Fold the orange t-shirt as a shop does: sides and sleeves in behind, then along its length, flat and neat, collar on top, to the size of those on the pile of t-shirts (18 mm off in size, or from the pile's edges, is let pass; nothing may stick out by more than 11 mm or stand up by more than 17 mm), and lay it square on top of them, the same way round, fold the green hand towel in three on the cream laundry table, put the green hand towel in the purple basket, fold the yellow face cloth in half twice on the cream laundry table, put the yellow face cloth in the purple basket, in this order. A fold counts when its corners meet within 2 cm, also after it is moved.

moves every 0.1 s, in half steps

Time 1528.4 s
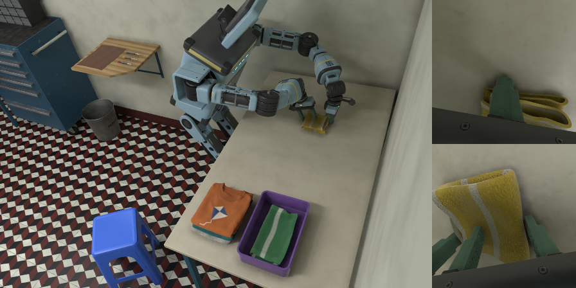C545 R578835607534593484417537540058e519757555 L606838601500600500453500412000e583761670

L506496497
L509492494
L513484494
L511472492
L511466492
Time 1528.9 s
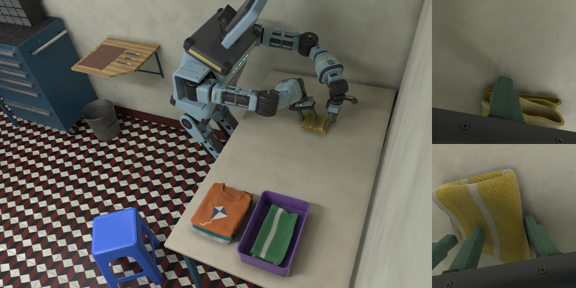C545 R578835607534593484417537540058e519757555 L609835599500600500453500412000e583759669

L506476497
hold
L500500500
hold
R500500502500500502500 L500502498
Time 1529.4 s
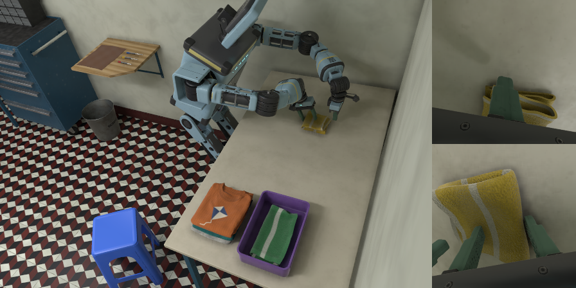C545 R578835607534593484417537540058e519757555 L610831599500600500453500412000e583758669

R499498508503500506500 L496516499
R499498518504500510500 L493530497
R504498524506500511500 L491532497
R508498525506500513500 L492524499
R509498519506500511500 L492514503
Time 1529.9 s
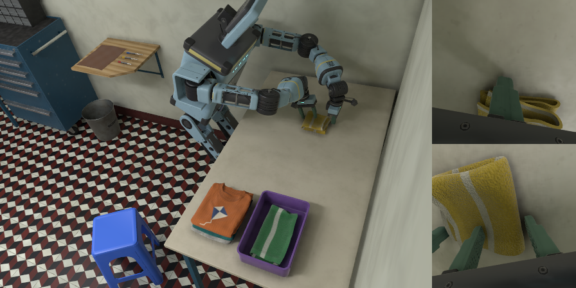C545 R579835611525596487414528542058e521758559 L608837598500600500453500412000e582761668

R509498515506500509500 L491506506
R509498507503500506500 L493500505
R508498501503500504500 L494500503
R509496494
R509494494
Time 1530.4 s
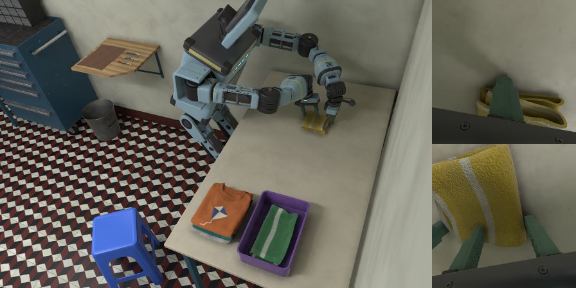C545 R581834613520597490412522543058e521759561 L606838599500600500453500412000e583761669

R507492495
R507490495
R507490495
R508492497
R508492497
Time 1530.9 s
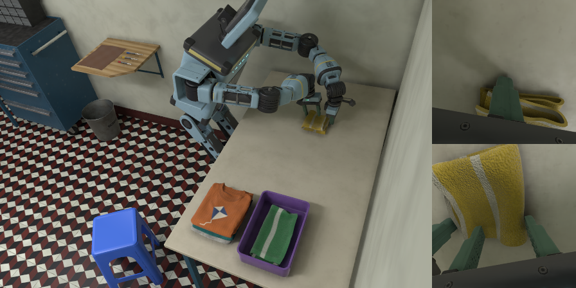C545 R583832612520597490412522543058e521758562 L606838599500600500453500412000e583761669

R509492494
R513494492
R513496494
R508496497
hold
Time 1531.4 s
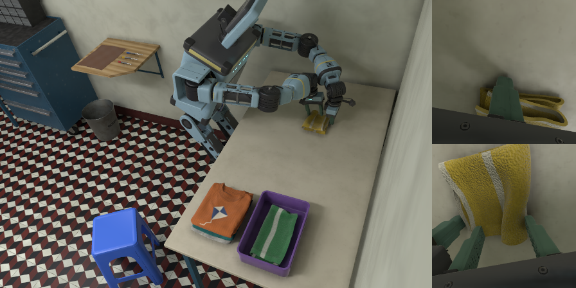C545 R586830610520597490412522543058e522758562 L606838599500600500453500412000e583761669

R500500500
hold
hold
R494502503
R489506506
R487508506
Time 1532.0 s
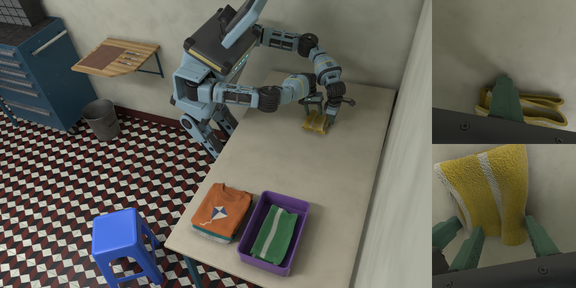C545 R584831611520597490412522543058e522758562 L606838599500600500453500412000e583761669

R487510506
R487510506
R487512506
R485510509 L504496497
R483508509 L508492497
